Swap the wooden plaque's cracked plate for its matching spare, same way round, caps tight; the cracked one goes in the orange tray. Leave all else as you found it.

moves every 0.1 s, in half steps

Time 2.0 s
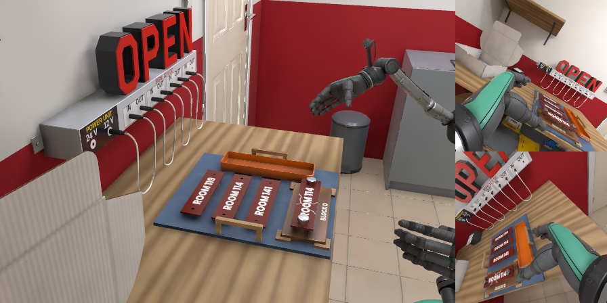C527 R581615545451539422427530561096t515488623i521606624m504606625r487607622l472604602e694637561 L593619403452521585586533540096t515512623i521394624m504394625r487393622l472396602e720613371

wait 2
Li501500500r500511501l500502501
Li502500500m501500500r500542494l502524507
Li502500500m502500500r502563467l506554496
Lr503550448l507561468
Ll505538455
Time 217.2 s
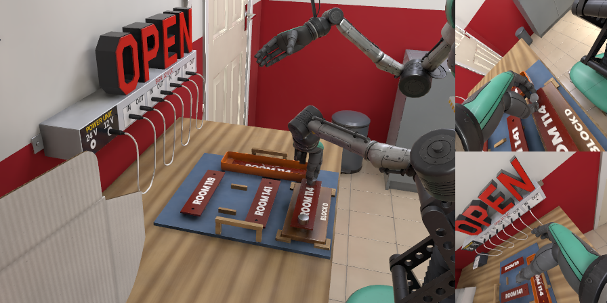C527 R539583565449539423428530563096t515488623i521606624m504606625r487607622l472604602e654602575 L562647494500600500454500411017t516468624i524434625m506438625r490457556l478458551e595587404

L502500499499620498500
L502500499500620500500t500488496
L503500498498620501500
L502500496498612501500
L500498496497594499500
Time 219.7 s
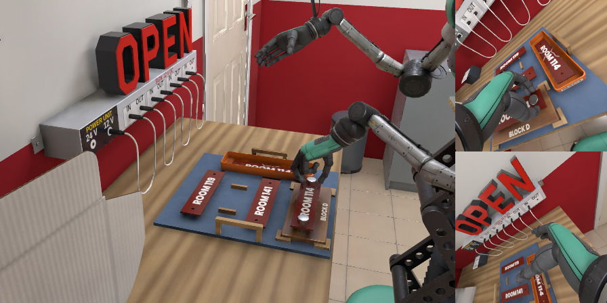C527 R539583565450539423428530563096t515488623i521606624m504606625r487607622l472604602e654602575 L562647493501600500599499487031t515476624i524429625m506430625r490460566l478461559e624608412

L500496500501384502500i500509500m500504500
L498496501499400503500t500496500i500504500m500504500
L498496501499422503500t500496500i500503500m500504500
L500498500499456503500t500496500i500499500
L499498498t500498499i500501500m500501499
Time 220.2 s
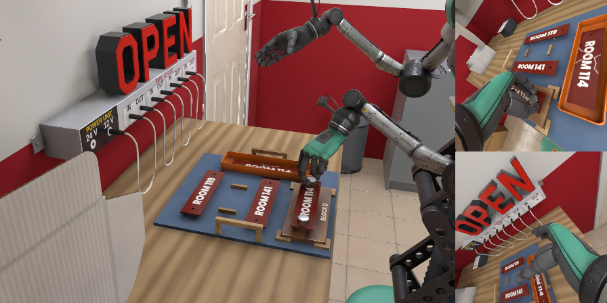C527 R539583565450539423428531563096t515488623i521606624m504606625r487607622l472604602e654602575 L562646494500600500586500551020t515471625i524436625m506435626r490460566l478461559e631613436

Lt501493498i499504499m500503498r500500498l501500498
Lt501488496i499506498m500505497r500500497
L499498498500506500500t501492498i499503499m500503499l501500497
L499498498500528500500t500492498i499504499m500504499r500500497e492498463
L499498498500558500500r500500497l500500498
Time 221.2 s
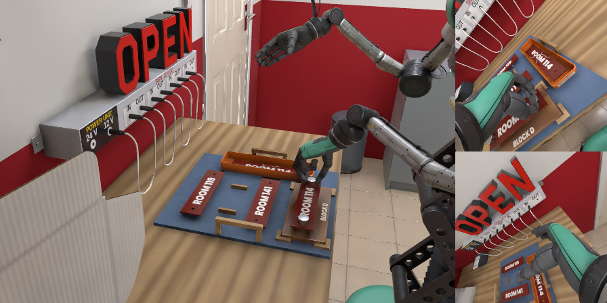C527 R540583565450539423428530563096t515488623i521606624m504606625r487607622l472604602e654602575 L563646494500600499585499448017t516470624i524438625m506437625r491460558l479460553e622606407

L496500498502620499500l500499498
L496500498502616499500r500499499
L496498498502614499500
L495498499502612499500
L496500500502612499500t499488497i499506499r499499499
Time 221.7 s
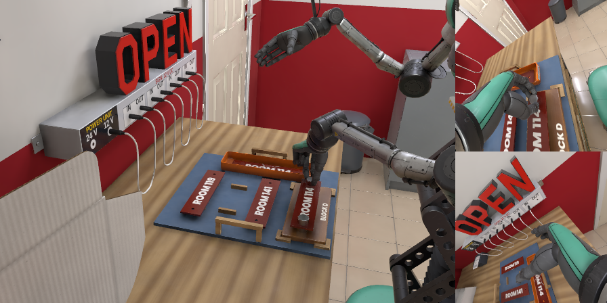C527 R540583565449539423428530563096t515488623i521606624m504606625r487607622l472604602e654602575 L563646493500600498501498400017t517469624i524437625m506437625r490459557l478459551e603590397

L496500500502614499500
L498500501501618497500
L498500501501620497500
L499500503501620497500
L501500502499620498500
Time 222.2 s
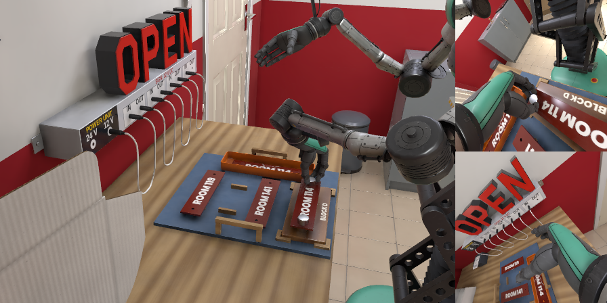C527 R539583565449539423428530563096t515488623i521606624m504606625r487607622l472604602e654602575 L562646493500600500415500447017t516469624i524437625m506436625r490458556l478459551e589587415

L501500502499618498500
L501500502500604500500t498489497r500499500
L501500502498582501500t498491497i499505498m500504499
L500500500497550499500t498497499i500502499m500501499
L502500499497516499500t499500500i500500499m500499500r500501500
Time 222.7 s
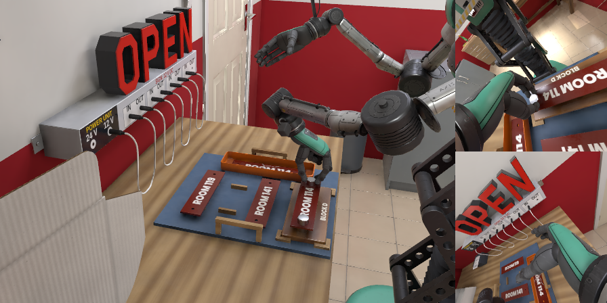C527 R539583565450539423428530563096t515488623i521606624m504606625r487607622l472604602e654602575 L562646493500600500401500514018t517469624i524437625m506436625r490457556l478459551e582582434

L502500499500480500500t499501500i500499500m500498500
L502500499500452500500t499502500i500498500m500498500
L500500500502424499500t499502500i500497500m500497500
L500500500502404499500t499505500i500494500m500495500r500500501l500500501e523520421
L499498498500394500500t499506500i500494500m500495500r500500503
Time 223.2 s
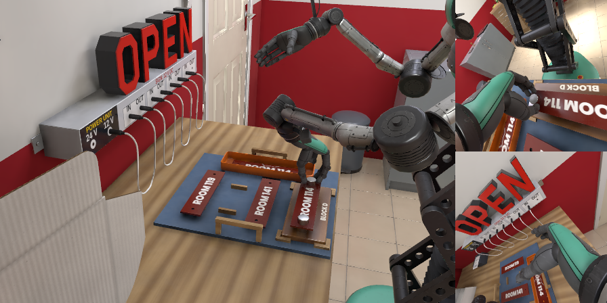C527 R539583565450539423428531563096t515488623i521606624m504606625r487607622l472604602e654603575 L562646493500600499409500457028t516474624i524431625m506431625r490458557l478459552e585585424

L499496498501390502500r500501503l501502505
L500498500503390501500r500501507l500501503
L500500500503390501500t499497500i499501500m500501500r500501507l501502506
L500500500503390501500t499495500i499507500m500506500
L502498499503394501500i500509500m500504500
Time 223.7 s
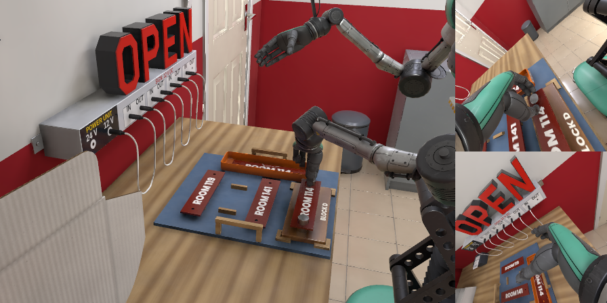C527 R539583565450539423428530563096t515488623i521606624m504606625r487607622l472604602e654603575 L562646493500600499483499401026t515474624i524433625m506433625r490460566l479461559e597589402

L503498501503408501500t500496500i500504500m500504500
L501498502503426501500t500497500i500499500m500504500
L498498501501456502500t500497500
Lt500499500i500501500m500499500
Lt501495498i499504499m500500499r500500499l500499499
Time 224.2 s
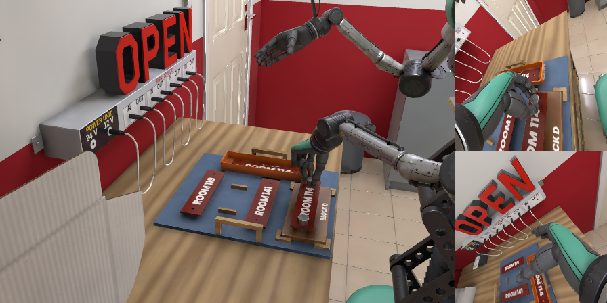C527 R539583565450539423428530563096t515488623i521606624m504606625r487607622l472604602e654603575 L562646493500600500527500404021t515471624i524435625m506436625r490460566l479461559e605591396

L501500502500500500500t501494498i499505499m500501499r500500497l501500497
Lt501496499i500503500m500501500l501500497
Lt501496499r500500497l501500497
Lt501494499i500503499m500501500r500500497l500500498
L500500500500512500500t501491498i499505498m500503499l500500498
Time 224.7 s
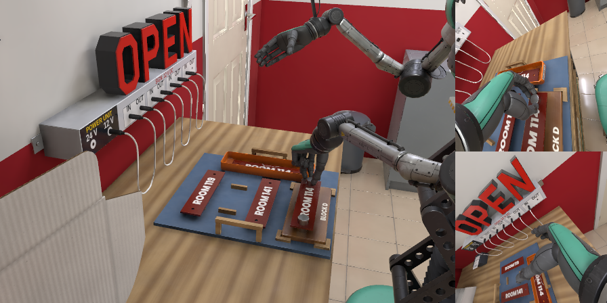C527 R539583565450539423428530563096t515488623i521606624m504606625r487607622l472604602e654603575 L562646493500600500527500404019t514470624i524436625m506437624r490460561l479461555e605591396

L500500500500524500500t501490498r500500497l500499498
L500502500500540500500t502489497i499505499l500499498
L501502502500554500500t501488497i499506499m500503499r500499497l500499498
L501502502500562500500t500492498i500505499m500501500l500499499
L501502502499562498500r500499499
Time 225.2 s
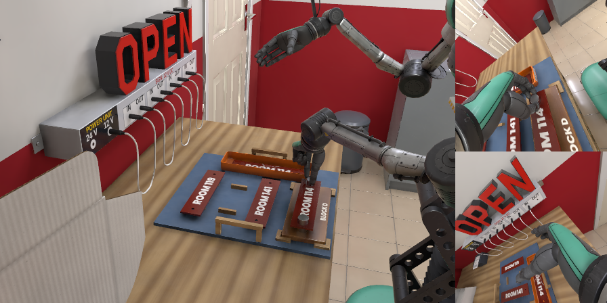C527 R539583565450539423428530563096t515488623i521606624m504606625r487607622l472604602e654603575 L562646493500600500485500401016t517469624i524436625m506439624r490459558l478459552e599588399

L501502502499552498500t497496499i500503499m500498501r500499501l500500501
L502502499499540498500t496497499r500499502l500500502
L502504499500522500500r500500502l501501503
Lr500500502
Lt498495499i499504499m501502499
hold
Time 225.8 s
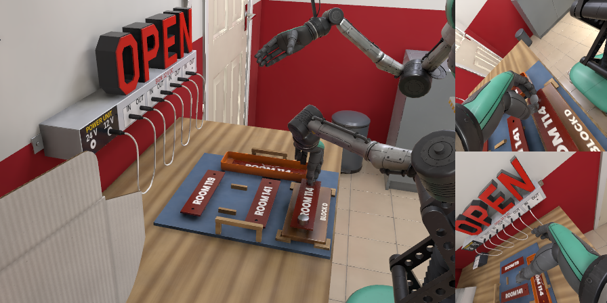C527 R540583565450539423428530563096t515488623i521606624m504606625r487607622l472604602e654603575 L562646493500600500462500407017t516469624i524437625m506437624r490459561l479460555e595588403

L500502500500504500500
L500504500499526498500i500503500r500501501
L500504500497552499500
L500504500498582501500t497496499
L500506500498604501500
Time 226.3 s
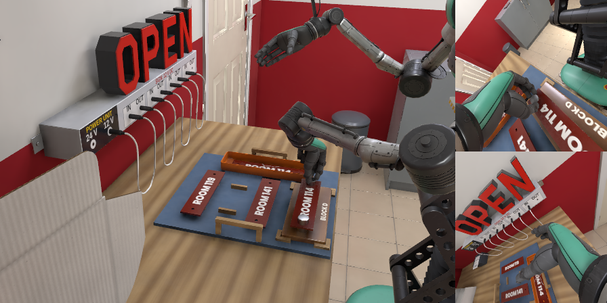C527 R540583565449539423428530563096t515488623i521606624m504606625r487607622l472604602e654603575 L562646493499600500434500425017t516469624i524437626m507438624r490459562l479460555e591587411

L502506499497618499500i499504499m500501500r499499499
L502504499497618499500
L502502499497604499500t499495499
L502502499497582499500t499496499i500503499
L501502497497548499500t500498500i500501500
